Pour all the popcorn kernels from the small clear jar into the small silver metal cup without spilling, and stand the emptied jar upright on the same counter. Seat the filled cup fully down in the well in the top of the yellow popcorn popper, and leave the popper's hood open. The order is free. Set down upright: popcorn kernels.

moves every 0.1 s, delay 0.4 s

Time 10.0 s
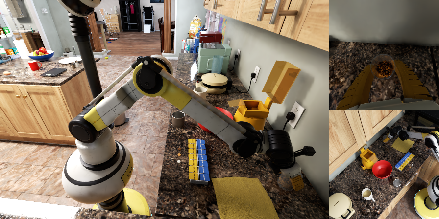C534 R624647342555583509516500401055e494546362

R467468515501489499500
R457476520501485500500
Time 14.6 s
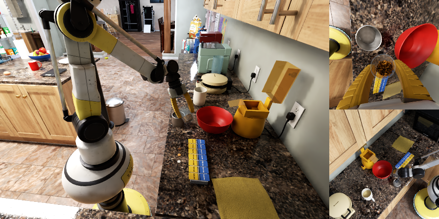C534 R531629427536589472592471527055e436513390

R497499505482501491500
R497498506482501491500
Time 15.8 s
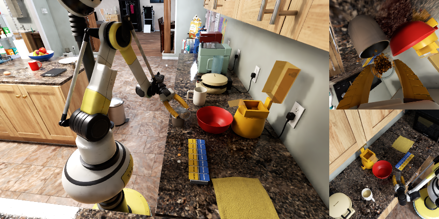C534 R527630433560535428580467550055e454530427

R498498504490500495500
R498498504491500495500
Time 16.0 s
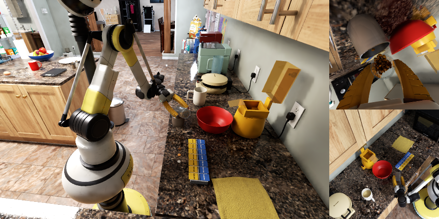C534 R527629434561527425579468552055e455533431

R498498504491500495500
R498499503493500496500
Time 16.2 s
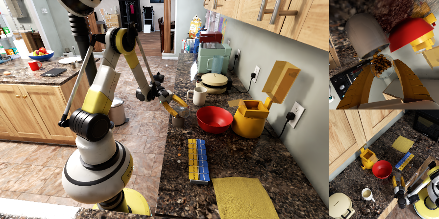C534 R526629435561519423578468554055e457536435

R499499502496500498500
hold
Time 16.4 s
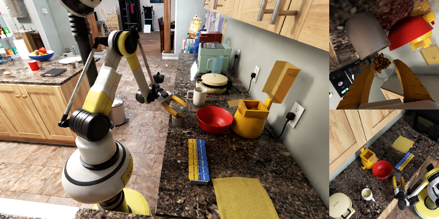C534 R526628436562512423577470557055e458540439

hold
hold
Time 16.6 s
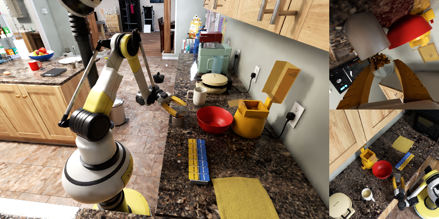C534 R526628436563505422575471559055e459543442

hold
hold
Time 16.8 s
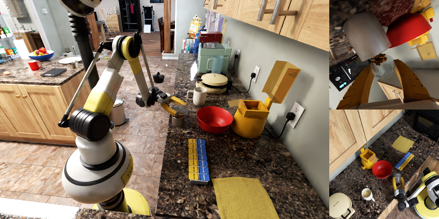C534 R525628437563501422575471560055e459545443

hold
hold
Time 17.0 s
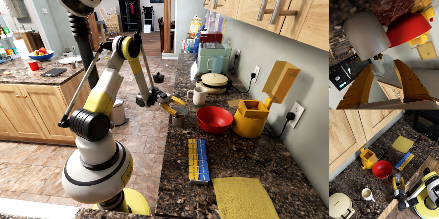C534 R525628437563501422575471560055e459545443

hold
hold
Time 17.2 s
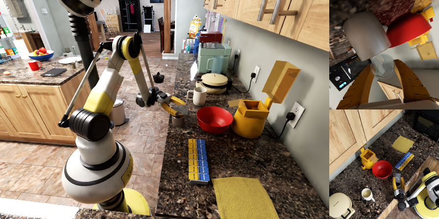C534 R525628437563501422575471560055e459545443

hold
R500492500502501500500
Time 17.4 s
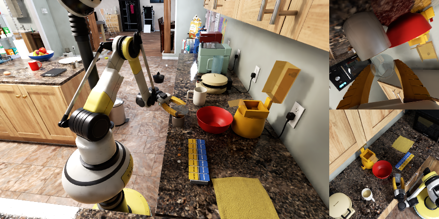C534 R525628437563501422575471560055e459545443

R501485501505501501500
R502482502510501503500
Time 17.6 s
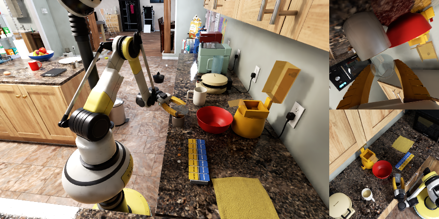C534 R525628437563501422575471560055e459545443

R503485505514501505500
R505490508517501505500
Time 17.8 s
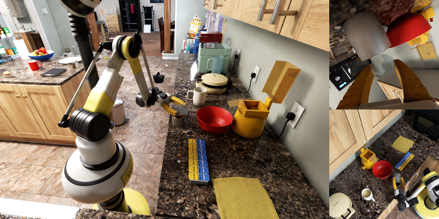C534 R525628437563501422575471560055e459545443

R507496510518502505500
R508499512519502505500
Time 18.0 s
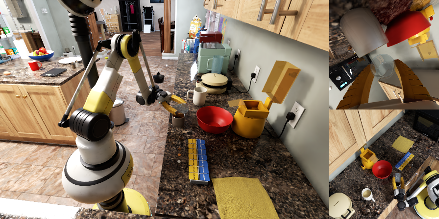C534 R525625437562504421576470558055e458541440

R508500513519502505500
R507500513519502504500
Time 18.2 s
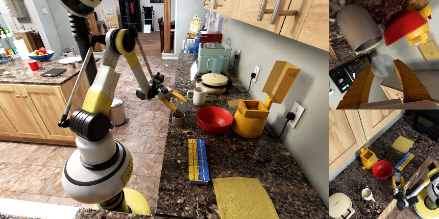C534 R526622438560514422578467554055e455535434

R507501513519502504500
R507501514520503504500
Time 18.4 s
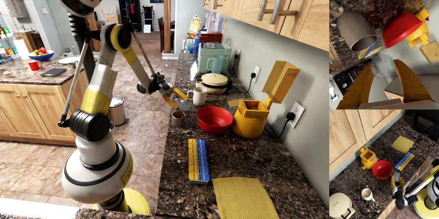C534 R527621440558526423580463548055e453531429

R507501513520503504500
R507502514520503504500
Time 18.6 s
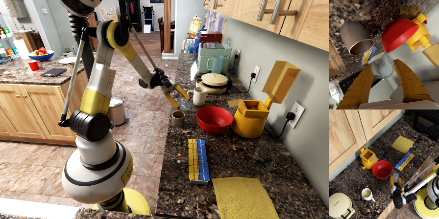C534 R529621443556538426582460541055e451527425

R507503514519503503500
R506503514520504503500
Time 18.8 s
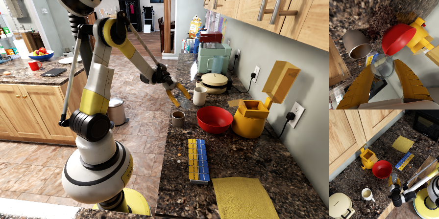C534 R531621446553550431584457533055e450525421

R506503514520504503500
R506504514520504503500
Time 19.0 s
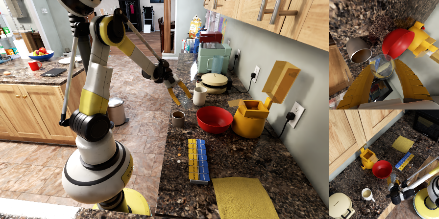C534 R532621449550560438586455525055e449523417

R506505514519504503500
R505505514519505502500
